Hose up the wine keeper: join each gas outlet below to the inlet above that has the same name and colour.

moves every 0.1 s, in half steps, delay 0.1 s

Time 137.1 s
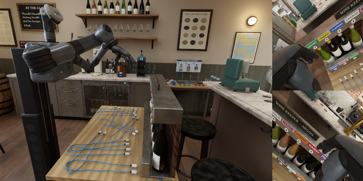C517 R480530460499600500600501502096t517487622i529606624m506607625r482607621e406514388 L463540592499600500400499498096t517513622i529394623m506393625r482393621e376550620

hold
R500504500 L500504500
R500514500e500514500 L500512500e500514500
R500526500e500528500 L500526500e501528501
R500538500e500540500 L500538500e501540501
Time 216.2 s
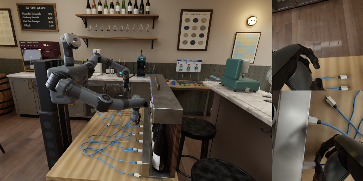C517 R507654531533574559450566445000t515536607i524553609m506545563r486543556e449583454 L481616618531580449536440428011t517473607i526435609m506456575r487460567e394526631

R530496497t504511495i499488493
R534496496t504512494i499486491
Ri499485491
R527496497
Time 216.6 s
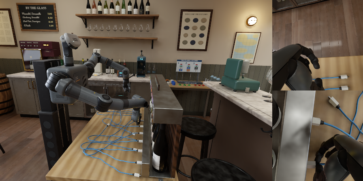C517 R508654531534573559451567445000t515539607i525555610m506545563r486543556e449582455 L480615618531580449536440428011t517473607i526435609m506456575r487460567e394526631

hold
hold
R510498499
R496500498i499485491 L507504496
R494500500t503505497i499491494m500499503r500499502 L509512475501496501500
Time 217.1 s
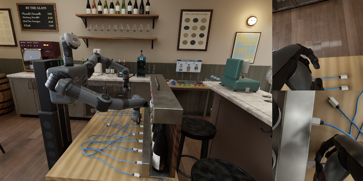C517 R508654531536573559451568445000t515538607i525554610m506545563r486543556e449582453 L481616617531580449536440428011t517473607i526435609m506456575r487460567e395526631

Rt502496500i500503498m500498507r500499505 L508518449506492500500
Rt502490502i501511499m500499507r500498509 L507524428511484500500
R496496498t501489502i501512500m500499508r500499508 L509530413515476502500
R490486490t501491501i501510501m500500506 L514536397520468506500e589546496
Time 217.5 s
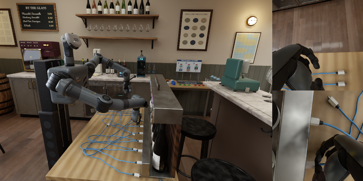C517 R508653531535573559452568445003t517532608i525560608m506544570r487541563e449582452 L483620606534583456542445428011t517473607i526435609m506456575r487460567e403531632

R487472480t500497499i500503500 L516540387522464509500e615554483
R485450475r500500501 L520538383525460509500
R484428474i500499500 L516540382528456512500
R484414463e502478449 L514538383525456515500
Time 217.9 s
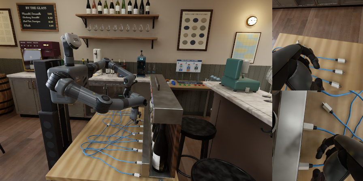C517 R505645527536573559452568445011t517527608i526566609m506543575r487541566e450579443 L486629583537591482565461435011t517473607i526435609m506456575r487460567e430544625

R482414446497500500500 L514542386523458516500
R475438420 L514550392521460516500
R469464396497500500500 L512560401518464516500
R465482383494500500500 L508570427514470515500
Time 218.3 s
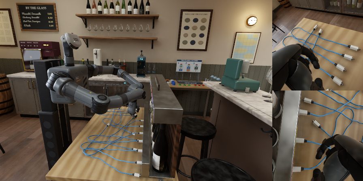C517 R499629510536573558452568444011t517527607i526566609m506543575r487541567e446575426 L490641558524596511588483455011t517473607i526435609m506456575r487460567e453560603

R463486381 L505576455508478512500
R463488384496498501500 L499568482504486507500
R465488385494498500500 L500552497501494501500
R465488385494500500500 L500528503500498500500
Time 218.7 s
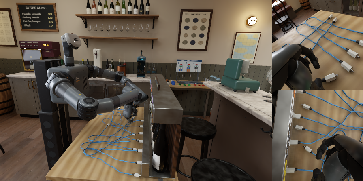C517 R493626487536575556453566442011t517527607i526566609m506543575r487541567e434570405 L490654552516597518593491465011t517473607i526435609m506456575r487460567e457570591

R465488385496500501500 L499508501
R466488381494500500500
R466488381494500500500
R465488385494500500500
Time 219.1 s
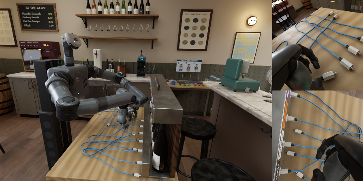C517 R486624462537576553453564440011t517527607i526566609m506543575r487541567e416562390 L490656552516597518594491466011t517473607i526435609m506456575r487460567e457571591

R465490385
R466488384496500501500
R468488386494500500500
R466488387
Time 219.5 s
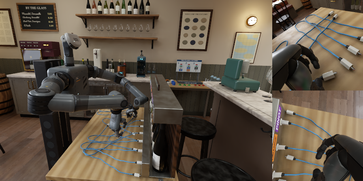C517 R478621436537578550453563438011t517527607i526566609m506543575r487541567e397549382 L490656552516597518594491466011t517473607i526435609m506456575r487460567e457571591

R466488387497500500500
R466488387496500501500
R466488384494500500500
R468490386
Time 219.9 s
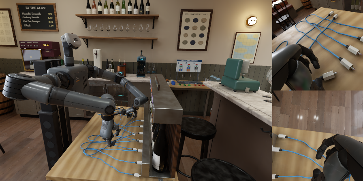C517 R471618411538579548454561436011t517527607i526566609m506543575r487541567e383533383 L490656552516597518594491466011t517473607i526435609m506456575r487460567e457571591

R470490394
R474490410
R479492427497502500500
R487496460
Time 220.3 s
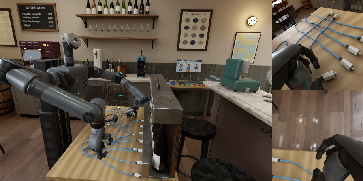C517 R464616389538580547454560435011t517527607i526566609m506543575r487541567e377524387 L490656552516597518594491466011t517473607i526435609m506456575r487460567e457571591

R496498487500500500500 L500500500
hold
hold
hold
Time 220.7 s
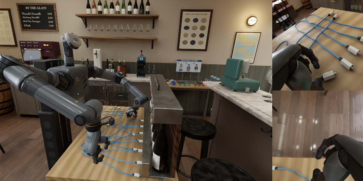C517 R463616385538580546454560435011t517527607i526566609m506543575r487541567e377523387 L490656552516597518594491466011t517473607i526435609m506456575r487460567e457571591

hold
R500500503
hold
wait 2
L503512500
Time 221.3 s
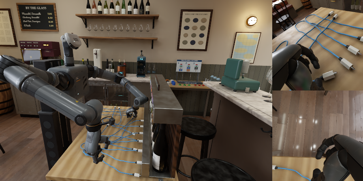C517 R463616386538580546454560435011t517527607i526566609m506543575r487541567e377523387 L490656552516597518594491466011t517473607i526435609m506456575r487460567e457571591

L504524502500502500500t500497500i500503500
L504526502t500495500i500505500
L504520502i500506500
L501512501i500506500
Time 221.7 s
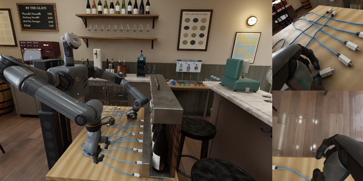C517 R463616386538580546454560435011t517527607i526566609m506543575r487541567e377523387 L491661553516597518593491465004t517469608i525440609m506456575r487460567e457573589

Li500506500
Lt500499500i500505500
Lt500502500i500501500
Lt501497498i500503497m500500498r500500498
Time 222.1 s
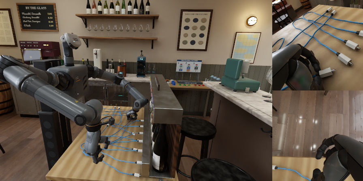C517 R463616386538580546454560435011t517527607i526566609m506543575r487541567e377523387 L491662553516597518593491465002t517469608i525444609m506456575r487460567e457573588

Lt501491496i499507495m500500497r500500497
Lt501490496i499509495
Lt501496499i500504498m500500497r500500497
Lt501497500i500505498m500500497r500500497
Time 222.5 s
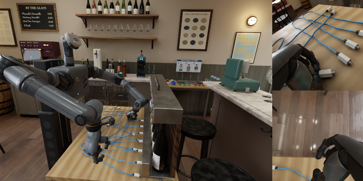C517 R463616386538580546454560435011t517527607i526566609m506543575r487541567e377523387 L491662553516597518593491465000t517466606i525446608m506456572r487460564e457573588

L500494500t501496499m500500497r500500497
L500478500m500500497r500500497
L494460500500494500500t501495498i500505498m500500497r500500497
L480444502500480500500
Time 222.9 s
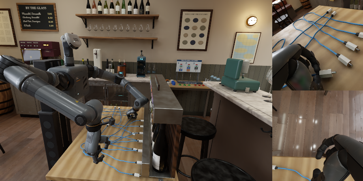C517 R463616386538580546454560435011t517527607i526566609m506543575r487541567e377523387 L490657553516597518594491467000t517466607i525447608m506456568r487460560e457571590

L463438504500466500500i499506498m500500497r500499498
L442454505500454500500t501494498i499506497m500500497
L425476507499446501500t501492497i499508496m500500497r500499499
L422492507499444501500t502490496i499509494m500499498r500499499
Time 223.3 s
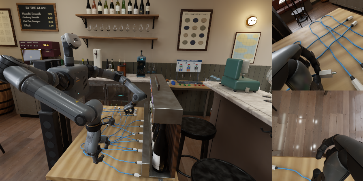C517 R463616386538580546454560435011t517527607i526566609m506543575r487541567e377523387 L478647554510597522600490498000t517466607i524448609m506456565r487459558e451568602

L425500507499446501500t502489496i499510494r500499499
L428504507499446501500t503488495i499511493r500499499
L429502509499444501500t503487494i499512492r500499499
L429502509499444501500
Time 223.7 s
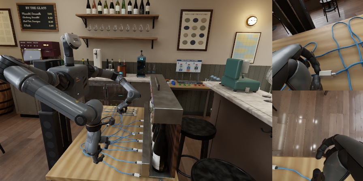C517 R463616386538580546454560435011t517527607i526566609m506543575r487541567e377523387 L462647555500597524592491538000t516465607i524448608m506455564r486458557e441568615

L429502509500446500500e443480553
L426504509500446500500e439474551
L423506508499446501500e433468551
L418512508497446500500
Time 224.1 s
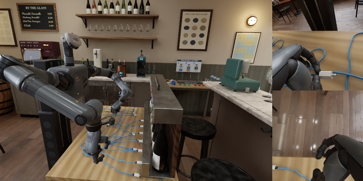C517 R463616386538580546454560435011t517527607i526566609m506543575r487541567e377523387 L444648557489597522565490575000t515464607i524448608m506455564r486457556e428563626

L421524506497450500500
L442546496499460501500
L471562489500474500500
L496556487500488500500
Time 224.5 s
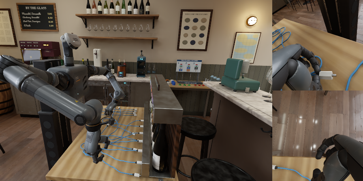C517 R463616386538580546454560435011t517527607i526566609m506543575r487541567e377523387 L433658556484597518543490590000t515464607i524448608m506455564r486457556e419562630

L508540488i499511493
L505520493t503494497i500504496m500501503r500501503
Lt502503501i501492500m500502507r500501505
Lt502508502i501486501m500500508r500503508
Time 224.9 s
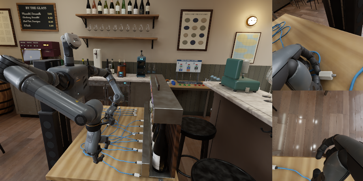C517 R463616386538580546454560435011t517527607i526566609m506543575r487541567e377523387 L434661555483597518543491590000t515466607i524448607m506456567r487458559e420566629

L501506499t502508502i502485502m500500506r500502507
Lt501508502i501485503m500500505r500501505
Lt500506500i501487503r500500503
Lt500505500i501489503
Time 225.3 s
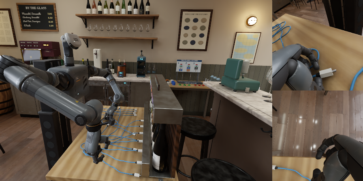C517 R463616386538580546454560435011t517527607i526566609m506543575r487541567e377523387 L434661554483597517543491590012t518474608i526436607m506457574r487460566e420566629

Li501491503
Lt500499500i501491503
Lt500497500i501492504
hold
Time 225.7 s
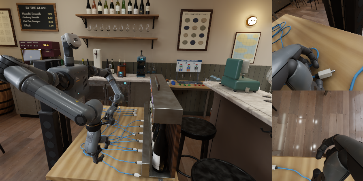C517 R463616386538580546454560435011t517527607i526566609m506543575r487541567e377523387 L434661554483597517543492590013t518475608i526434607m506457575r487460567e420566629

hold
Li501493504
hold
Li501494504
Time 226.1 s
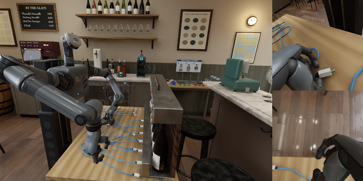C517 R463616386538580546454560435011t517527607i526566609m506543575r487541567e377523387 L434661554483597517543492590011t518473608i526434608m506457575r487460567e420566629

hold
Li501494505
hold
hold
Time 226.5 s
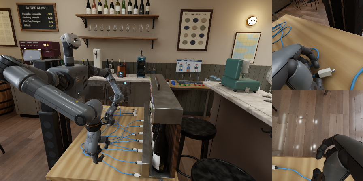C517 R463616386538580546454560435011t517527607i526566609m506543575r487541567e377523387 L434661554483597517543492590011t518473608i526435609m506457575r487460567e420566629

hold
hold
L500482503
L501458510501502499500
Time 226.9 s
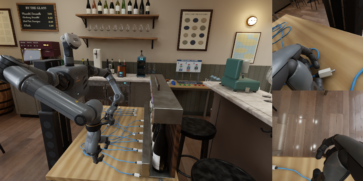C517 R463616386538580546454560435011t517527607i526566609m506543575r487541567e377523387 L434658555483597517543492590013t518473608i526429613m506457575r487460567e420565629

L511444533501510499500i500499500
L523444560501518499500i500505497
L534460586500524500500i500506496
L539476603501528501500
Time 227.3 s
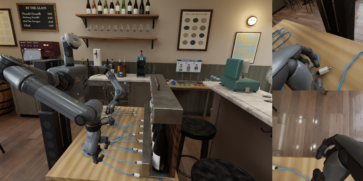C517 R463616386538580546454560435011t517527607i526566609m506543575r487541567e377523387 L439649566486597519553491584012t518473608i526432610m506457575r487460567e415554632

L541486609501530501500
L544488609501532501500
L541492609501532501500
L539498603503530500500
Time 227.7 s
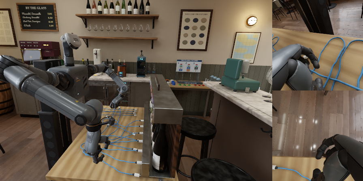C517 R463616386538580546454560435011t517527607i526566609m506543575r487541567e377523387 L448646590490597521571492570011t518473608i526434609m506457575r487460567e413550633

L535516590501524499500
L527534570501518499500
L514546542501512501500
L505546517501508501500
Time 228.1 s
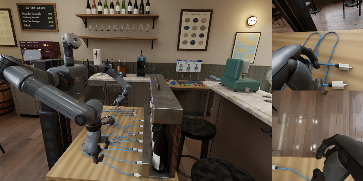C517 R463616386538580546454560435011t517527607i526566609m506543575r487541567e377523387 L454653606493597523580492559011t518473608i526434609m506457575r487460567e415554632

L501528501
L499510499
hold
L500500500
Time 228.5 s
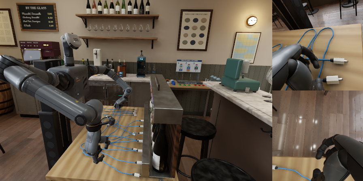C517 R463616386538580546454560435011t517527607i526566609m506543575r487541567e377523387 L453656606494597523581491558011t518473608i526434609m506457575r487460567e416556632

L501502501
L504506507
L507514513501502499500
L508520514
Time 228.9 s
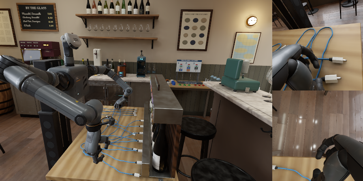C517 R463616386538580546454560435011t517527607i526566609m506543575r487541567e377523387 L455658608494597524581491557011t518473608i526434609m506457575r487460567e417557632

L505522512500502500500i500503500
L503520509500502500500t500498500i500505500
L501516504t500497500
L500510500500502500500t500497500i500505500
